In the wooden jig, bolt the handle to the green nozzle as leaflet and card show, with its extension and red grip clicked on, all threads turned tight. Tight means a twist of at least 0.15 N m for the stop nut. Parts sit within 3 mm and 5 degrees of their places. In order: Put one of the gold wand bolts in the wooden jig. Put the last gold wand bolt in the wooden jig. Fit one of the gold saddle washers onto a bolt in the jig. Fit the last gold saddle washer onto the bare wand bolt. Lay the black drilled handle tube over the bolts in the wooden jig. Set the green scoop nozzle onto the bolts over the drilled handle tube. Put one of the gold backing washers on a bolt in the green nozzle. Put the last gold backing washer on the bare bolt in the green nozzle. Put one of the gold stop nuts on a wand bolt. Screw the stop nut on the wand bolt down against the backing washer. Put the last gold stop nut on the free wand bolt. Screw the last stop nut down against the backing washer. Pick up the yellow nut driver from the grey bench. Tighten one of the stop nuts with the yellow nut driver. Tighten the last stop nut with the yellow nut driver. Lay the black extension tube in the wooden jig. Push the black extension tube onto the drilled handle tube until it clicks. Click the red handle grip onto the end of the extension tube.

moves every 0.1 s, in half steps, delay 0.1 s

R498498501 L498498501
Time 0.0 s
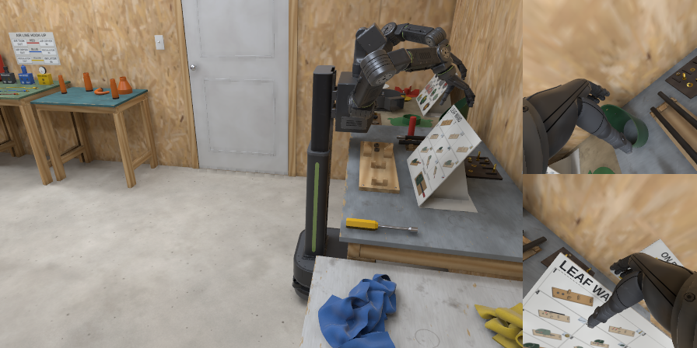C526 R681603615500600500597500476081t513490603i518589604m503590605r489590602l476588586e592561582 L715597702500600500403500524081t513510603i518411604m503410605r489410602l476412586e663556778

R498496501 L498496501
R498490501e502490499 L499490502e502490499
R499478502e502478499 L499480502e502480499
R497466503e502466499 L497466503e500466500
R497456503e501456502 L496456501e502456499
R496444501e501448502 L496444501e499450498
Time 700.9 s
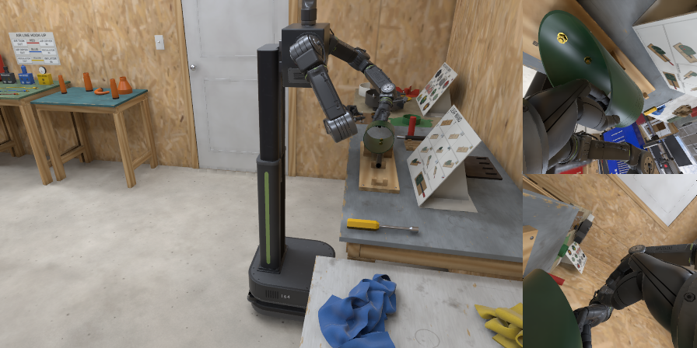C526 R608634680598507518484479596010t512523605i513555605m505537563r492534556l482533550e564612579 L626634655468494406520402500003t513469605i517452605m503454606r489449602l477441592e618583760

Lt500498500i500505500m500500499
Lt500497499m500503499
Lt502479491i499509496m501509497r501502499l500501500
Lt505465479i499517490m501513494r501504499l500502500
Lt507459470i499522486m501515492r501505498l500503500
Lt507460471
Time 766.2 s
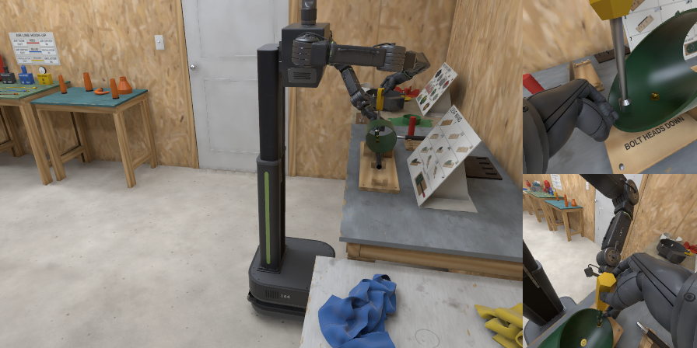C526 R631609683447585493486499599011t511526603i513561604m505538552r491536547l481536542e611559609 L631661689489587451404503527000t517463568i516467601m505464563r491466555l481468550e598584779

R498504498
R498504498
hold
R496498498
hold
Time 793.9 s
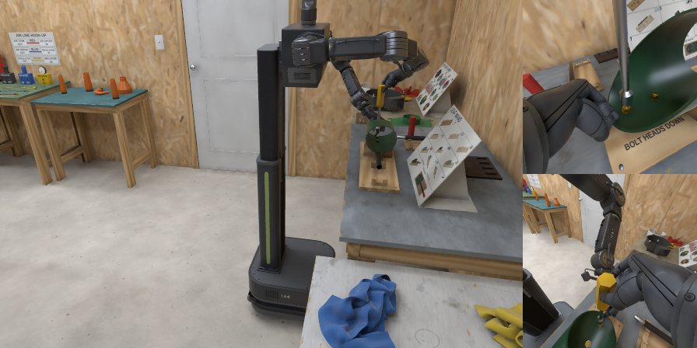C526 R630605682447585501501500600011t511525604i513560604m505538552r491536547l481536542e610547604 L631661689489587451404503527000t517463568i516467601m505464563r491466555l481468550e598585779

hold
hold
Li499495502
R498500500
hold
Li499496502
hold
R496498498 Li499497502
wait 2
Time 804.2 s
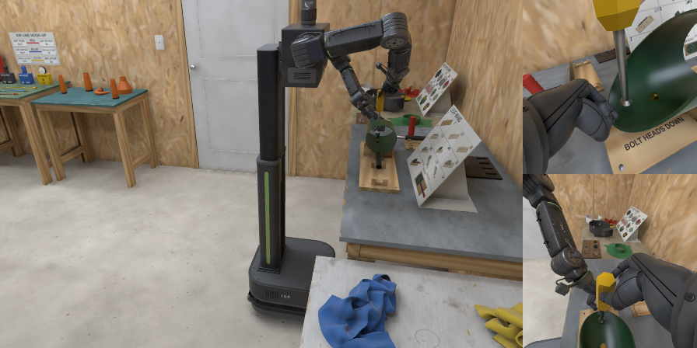C526 R630610682461585536568500573011t512525604i513560604m505538552r491536547l481536542e605533593 L631660689489587451404503527000t517463568i515465602m505464563r491466555l481468550e598584779

R498500498500508500500
R498500498500508500500
R496502498500508500500 L496504498i499500500
R496502498500508500500
R496500498498508500500 L496502498i500501500
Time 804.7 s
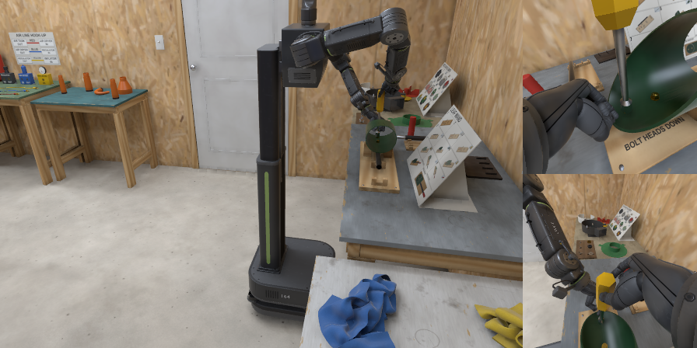C526 R630610682464585539573499568011t512525604i513560604m505538552r491536547l481536542e604530594 L632661689489587451404503527000t517463568i515465602m505464563r491466555l481468550e598585779

R496500498498508500500 Li500501500
R496502498500508500500 Li500501500
R496502498500508502500 L498504498
R496500498500508502500
R496500498500512500500
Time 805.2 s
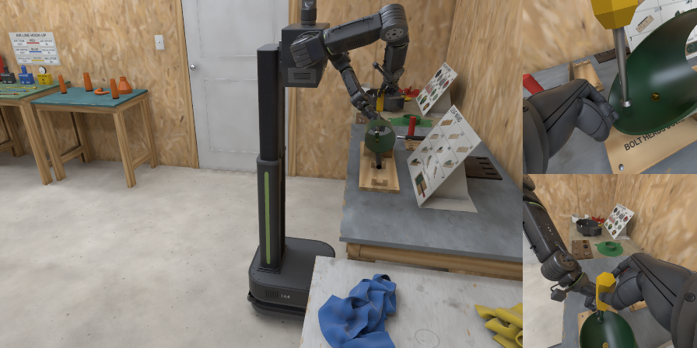C526 R630610682467585541577500563011t512525604i513560604m505538552r491536547l481536542e604527596 L631661689489587451404503527000t517463568i516467601m505464563r491466555l481468550e598585779

R496502500500518500500 L496502500i500499500
R496502500500518500500
R498502498500516500500 Li499498501
R498500498500512500500 Li499498501
R496500498500510500500 L498504498
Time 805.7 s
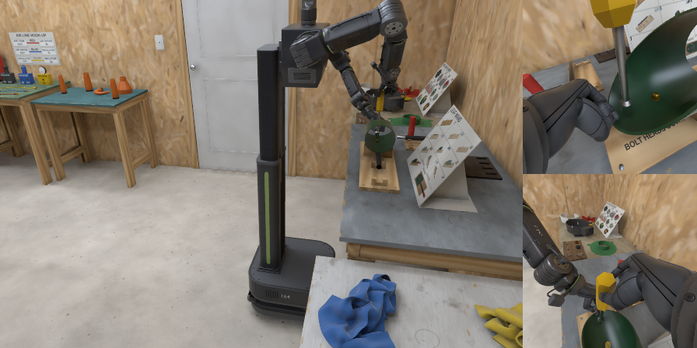C526 R630610682471585545584500554011t512525604i513560604m505538552r491536547l481536542e603523599 L631661689489587451404503527000t517463568i516468601m505464563r491466555l481468550e598585779

R496502498498508500500 L498504498
R496502500498508500500 Li499497501
R496502500500510500500
R496500500500516500500
R496500498500522500500
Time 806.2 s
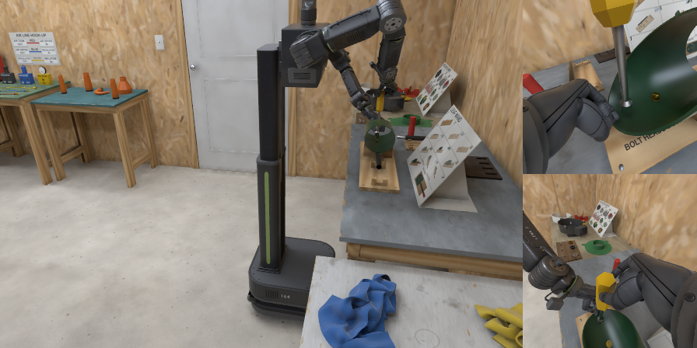C526 R630610682475585546588500548011t512525604i513560604m505538552r491536547l481536542e603521601 L631661689489587451404503527000t517463568i516468600m505464563r491466555l481468550e598585778

R496502498500524500500
R496502498500526502500 Li499498502
R496502498500526502500
R496502500498526500500
R496502500498524500500 Li500499500
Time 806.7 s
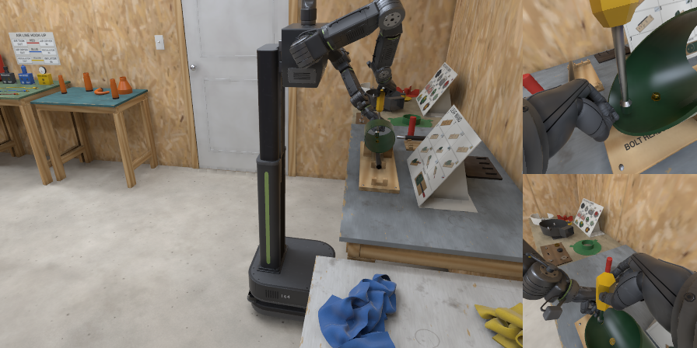C526 R630610682483585550595500532011t512525604i513560604m505538552r491536547l481536542e602518605 L631661689489587451404503527000t517463568i516468601m505464563r491466555l481468550e598585779

R496500500500524500500 Li499497501
R496502498500526500500 Li499498501
R496502498500526500500t505537479 Li499496502
R496502500500526500500 Li499495502
R496500502500524502500
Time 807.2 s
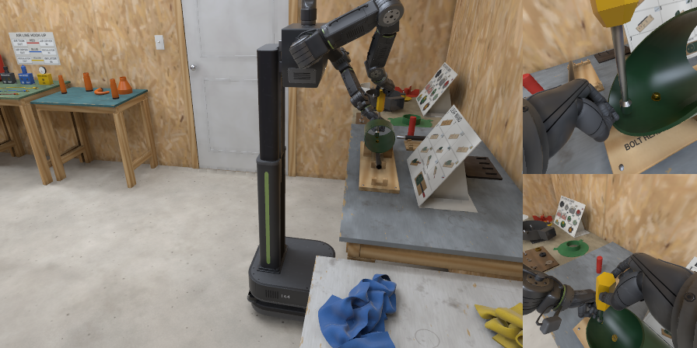C526 R630610682493585552599500514011t512525604i513560604m505538552r491536547l481536542e602516609 L632661689489587451404503527000t517463568i516469601m505464563r491466555l481468550e598585778

R496502500500524502500 Li499495502
R496502500500526500500
R496502500500526500500
R496502500500520500500
hold
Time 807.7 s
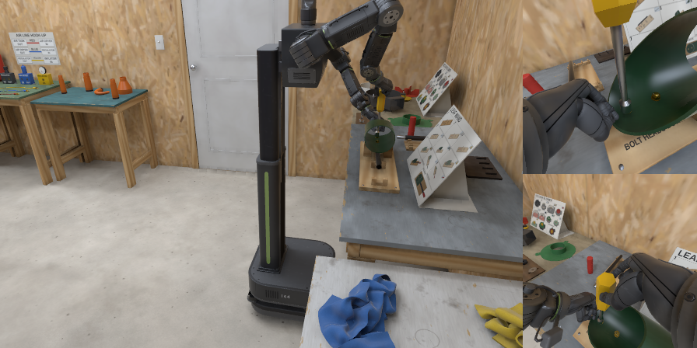C526 R630610682503585553600500495011t512525604i513560604m505538552r491536547l481536542e603517612 L631661689489587451404503527000t517463568i516468601m505464563r491466555l481468550e598585778

hold
Li499496502
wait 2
R498500500500498500500 Li499497502
R498500500500494500500e504512486
R498500500500492500500e505516478
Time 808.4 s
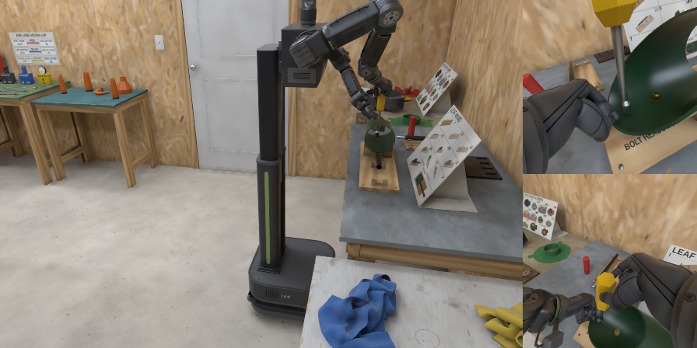C526 R630610682505585553600500491011t512525604i513560604m505538552r491536547l481536542e603517613 L631661689489587451404503527000t517463568i516468601m505464563r491466555l481468550e598585778

R498500500500490500500e507520474
R498500500500490500500e505518474 Li499496502
R498500500500492500500e505518476 L498502498
R498498500502494500500e503516478 Li499495502
R498496500e503514480
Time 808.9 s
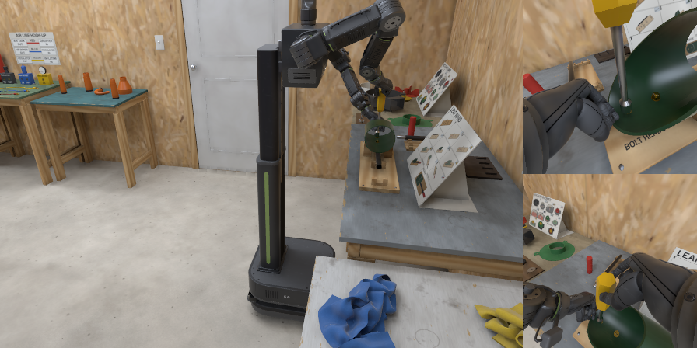C526 R630610682502585552600500497011t512525604i513560604m505538552r491536547l481536542e604520608 L631661689489587451404503527000t517463568i516468601m505464563r491466555l481468550e598585779

R498496500502500500500e504514484 Li499494502
R498496498500506500500e506516486
R496496498500508500500e506516490
R496496498500508500500e504514492
Re504516490 L496504498
